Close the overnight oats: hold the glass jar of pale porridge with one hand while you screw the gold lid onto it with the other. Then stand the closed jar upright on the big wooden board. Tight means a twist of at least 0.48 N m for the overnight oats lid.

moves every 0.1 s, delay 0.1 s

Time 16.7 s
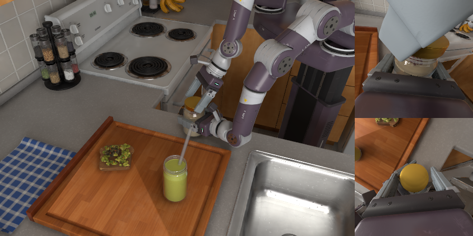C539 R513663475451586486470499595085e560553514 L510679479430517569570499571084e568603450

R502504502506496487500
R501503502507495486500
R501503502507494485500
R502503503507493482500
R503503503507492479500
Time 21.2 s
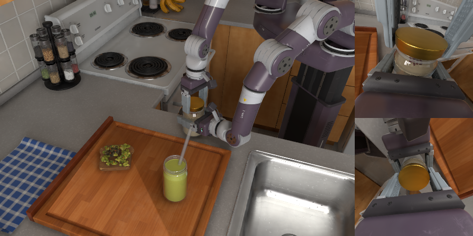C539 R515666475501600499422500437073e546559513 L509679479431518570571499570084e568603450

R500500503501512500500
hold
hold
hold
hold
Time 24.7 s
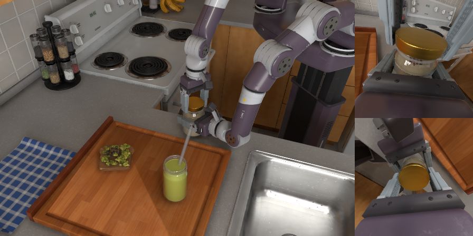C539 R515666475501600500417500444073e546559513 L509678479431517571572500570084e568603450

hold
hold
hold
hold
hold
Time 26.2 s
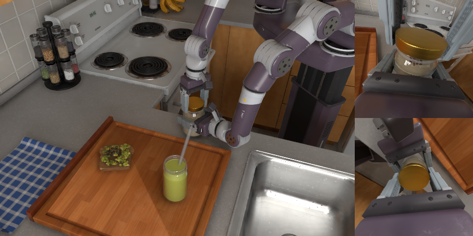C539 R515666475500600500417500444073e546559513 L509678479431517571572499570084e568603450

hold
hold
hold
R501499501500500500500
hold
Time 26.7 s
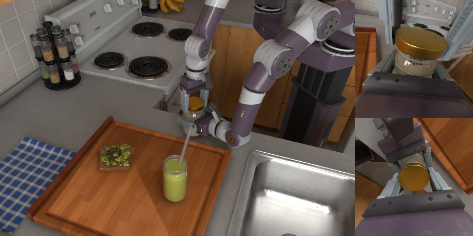C539 R515666475500600500417500444073e546559513 L509678479431517570571499570084e568603450

hold
hold
R501499501500500500500
hold
hold
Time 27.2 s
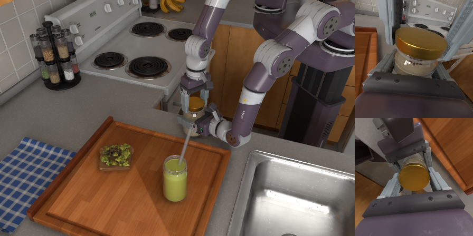C539 R516667475500600500418500443073e546559513 L510678479430517570571499571084e568603450

hold
R501499501500501500512
hold
hold
R500494502500502500500
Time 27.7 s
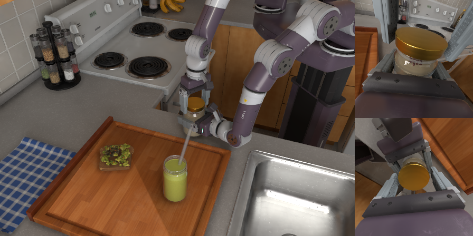C539 R516666475500600500417500444085e546559513 L510679479430517569570499571084e568603450

R499487503500503500500
R497479505496500503500
R495473509492497507506
R491473514487494513500 L500495501
R488477519482491518505 L500488500
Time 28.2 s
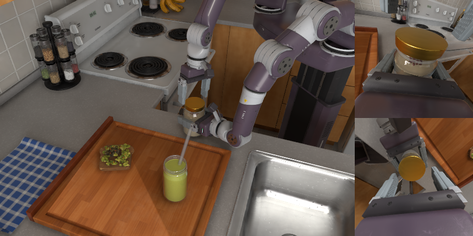C539 R513656478490599488420485443091e548546519 L510678479430517569570499571084e568603450

R487480521483491521500 L499479500
R488483520487494520500 L500473500
R492487514490495515500 L500476500
R495491509493497510500 L500482499
R497495505497499506500 L500489499
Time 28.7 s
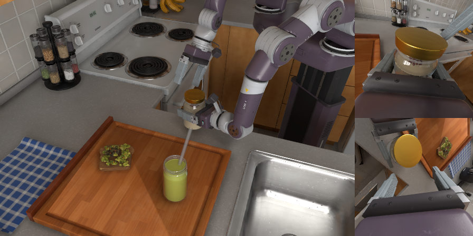C539 R507648486464586463437449442094e550536529 L509668478430518569570500571084e567592449

hold
hold
hold
hold
hold
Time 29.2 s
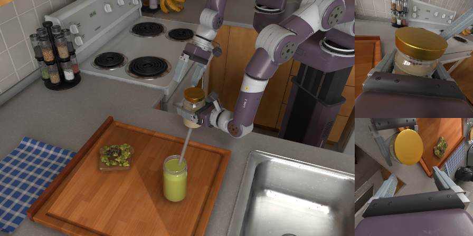C539 R507648486462585463438447442094e550536529 L509667478430517569570500571084e567591449

hold
hold
L501498501
hold
hold
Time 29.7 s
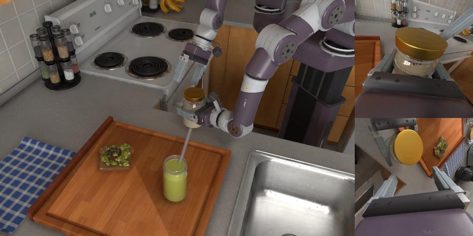C539 R507648486463585463438447442094e550536529 L509667478430517569570500571084e567591449

L495498492499497499500
L488498482499493498500
L480498470499488498500
L474498460498484498500
L471498454498482499500
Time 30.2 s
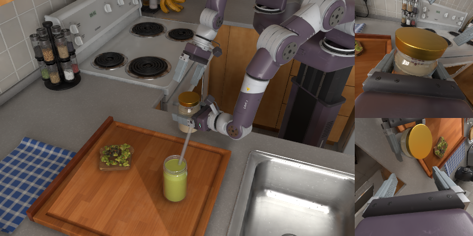C539 R507648486463585463438447442094e550536529 L501668466421521557558499581084e568591446

L470498452499481500500
L471499454500482502500
L475501459501484502500
L482503469501488502500
L489504481500492502500
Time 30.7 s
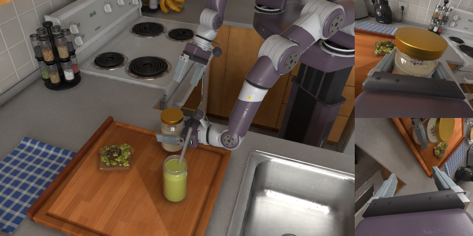C539 R507648486463585463438447442094e550536529 L488669444408519534535499594084e569597444

L496502492500496501500
L500499498500498500500
hold
L501497502
hold
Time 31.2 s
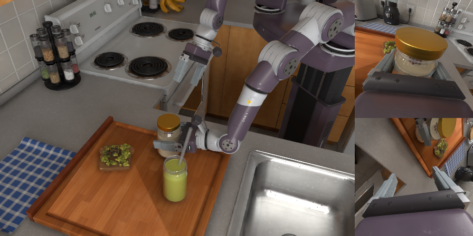C539 R507648486463585463438447442094e550536529 L486671440406518529529499596084e569601444

hold
hold
hold
hold
hold
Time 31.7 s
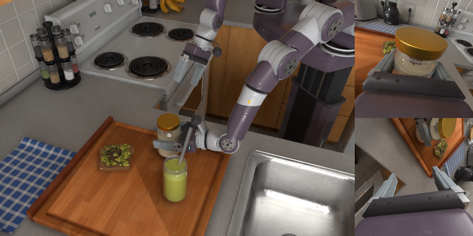C539 R507648486463585463438447442094e550536529 L486671440406518529529499596084e569601444

L501499501
L501502501
L501503501
L501503501
L501503501
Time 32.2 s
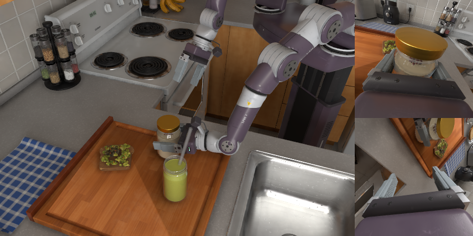C539 R507648486463585463438447442094e550536529 L486673440406518529529499596084e570603444

L502503501
L501498501
hold
hold
hold
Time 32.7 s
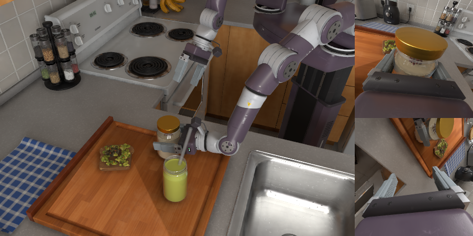C539 R507648486463585463438447442094e550536529 L486673440406518529529499596084e570603444

hold
hold
hold
hold
hold
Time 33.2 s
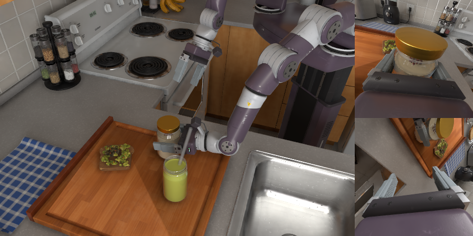C539 R507648486463585463438447442094e550536529 L486673440406518529529499596084e570603444

hold
hold
L501499501500500500510
hold
hold
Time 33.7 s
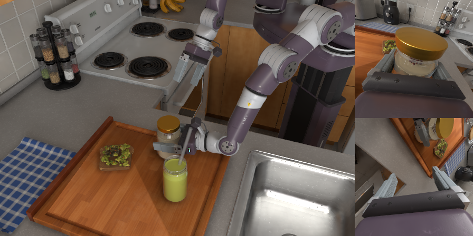C539 R507648486462585463438447442094e550536529 L486673440406517529529499596094e570604444

hold
L503499501
L510498499
L518497495
L528496492
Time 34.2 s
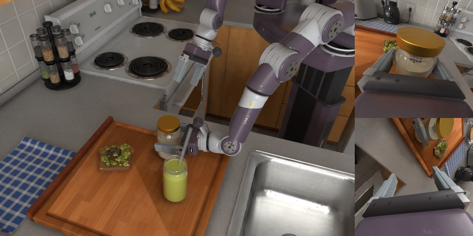C539 R507648486463585463438447442094e550536529 L489672439406518529529499596094e571602443

L536494489
L540491488499500498500
L540487488498500494500
L535483489497501491500
L528482493496501490500
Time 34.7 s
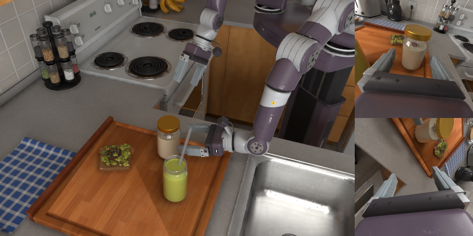C539 R507648486463585463438447442094e550536529 L509667433407525528529500596094e579587434

L519486496497501492500
L511490498498501494500
L505495499
hold
hold
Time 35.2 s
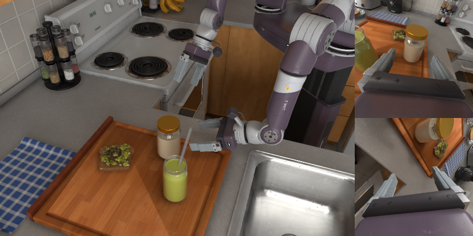C539 R507648486463585463438447442094e550536529 L515663431410534527529500596094e581577432

hold
hold
hold
L501498502
hold
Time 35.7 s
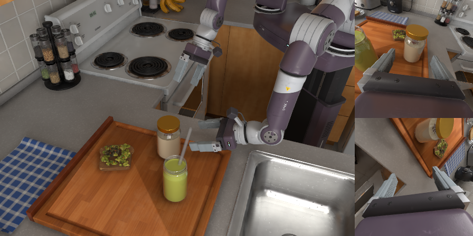C539 R507648486462585463438447442094e550536529 L515663431410534528529500596094e581577432

L501499502
L501499502
hold
hold
hold
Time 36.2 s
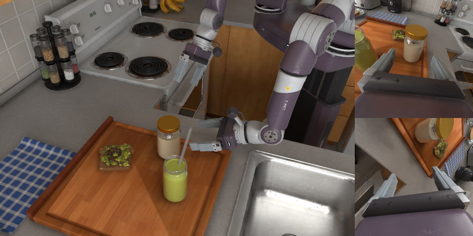C539 R507648486462585463438447442094e550536529 L515663432410534528529500596094e581577432

hold
hold
hold
hold
hold
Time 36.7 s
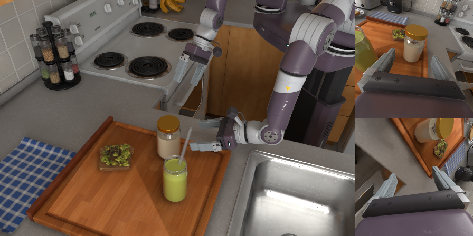C539 R507648486462585463438447442094e550536529 L515663432410534528529500596094e581577432

hold
hold
hold
hold
hold
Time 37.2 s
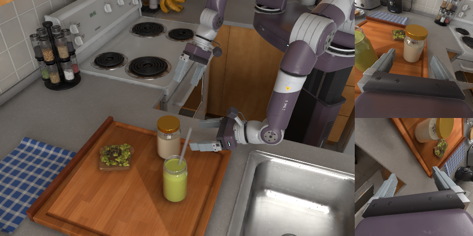C539 R507648486462585463438447442094e550536529 L515663432410534528529500596094e581577432

hold
hold
hold
hold
hold
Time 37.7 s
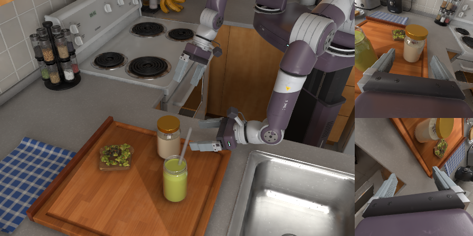C539 R507648486462585463438447442094e550536529 L515663432410534528529500596094e581577432

hold
hold
hold
hold
hold
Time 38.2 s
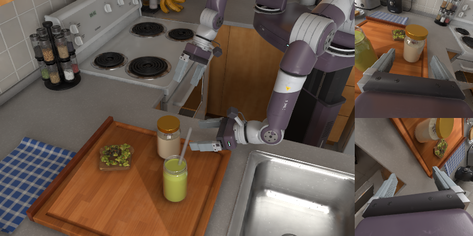C539 R507648486462585463438447442094e550536529 L515663432410534528529500596094e581577432

hold
hold
hold
hold
hold
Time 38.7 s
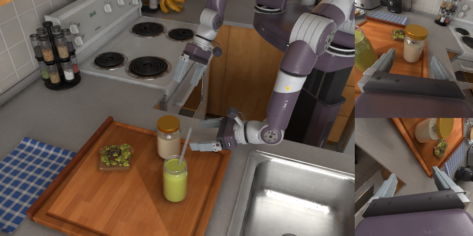C539 R507648486462585463438447442094e550536529 L515663432410534528529500596094e581577432

hold
hold
hold
hold
hold
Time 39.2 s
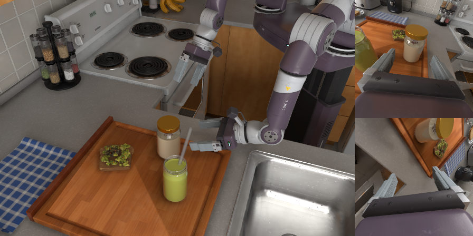C539 R507648486462585463438447442094e550536529 L515663432410534528529500596094e581577432

hold
hold
hold
hold
hold
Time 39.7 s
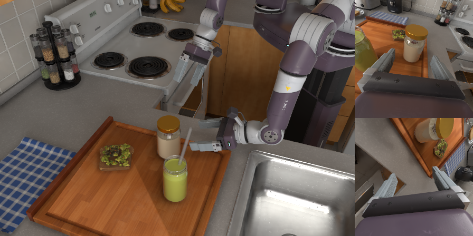C539 R507648486462585463438447442094e550536529 L515663432410534528529500596094e581577432

done
